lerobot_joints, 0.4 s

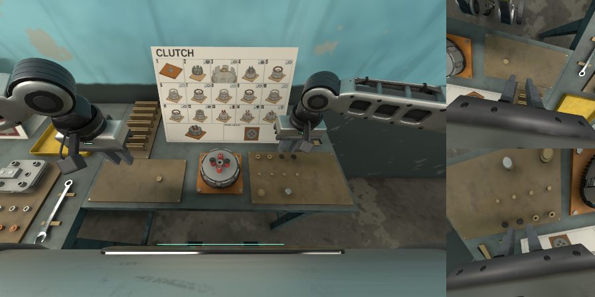R joints 72 52 -90 115 74 -82 65, 380 -195 68, 0 0 -100, 1 100 0, 23. L joints 64 71 -72 135 80 -92 62, 306 250 133, 0 0 -100, 1 100 0, 22. Torso joints 439. Base. Head 0 57. Camera 110 0 489, 54 0 -84, 0 -100 0
{"right_j1.pos": 72.0, "right_j2.pos": 51.5, "right_j3.pos": -89.9, "right_j4.pos": 115.0, "right_j5.pos": 73.8, "right_j6.pos": -82.4, "right_j7.pos": 65.4, "right_grip.pos": 21, "left_j1.pos": 64.3, "left_j2.pos": 70.6, "left_j3.pos": -71.9, "left_j4.pos": 135.1, "left_j5.pos": 79.7, "left_j6.pos": -91.7, "left_j7.pos": 62.3, "left_grip.pos": 20, "t1.pos": 438.8, "forward.pos": 0.0, "left.pos": 0.0, "turn_left.pos": 0.0, "pan.pos": -0.1, "tilt.pos": 57.3}

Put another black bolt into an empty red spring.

{"right_j1.pos": 69.9, "right_j2.pos": 50.7, "right_j3.pos": -92.6, "right_j4.pos": 112.6, "right_j5.pos": 71.0, "right_j6.pos": -78.7, "right_j7.pos": 65.0, "right_grip.pos": 21, "left_j1.pos": 64.2, "left_j2.pos": 70.6, "left_j3.pos": -72.0, "left_j4.pos": 135.1, "left_j5.pos": 79.5, "left_j6.pos": -91.5, "left_j7.pos": 62.3, "left_grip.pos": 20, "t1.pos": 439.7, "forward.pos": 0.0, "left.pos": 0.0, "turn_left.pos": 0.0, "pan.pos": 0.0, "tilt.pos": 57.2}
